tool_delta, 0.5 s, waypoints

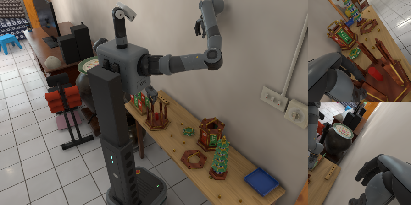R 270 594 1513, 1 100 0, -44 0 90, 38, tips 17 20 123, 26 74 125, 6 74 124, -13 40 67. L -66 1183 1610, 2 100 0, -76 1 65, 0, tips 16 -35 123, 25 -59 124, 6 -45 64, -14 -43 57. Base. Camera 1345, -3 59 80, 100 4 0

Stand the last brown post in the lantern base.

R498502501500500500501t500500500i500500500m500499500r500500500 L502503517499500500499t505472487i498529485m500500499r500500500 B500500500
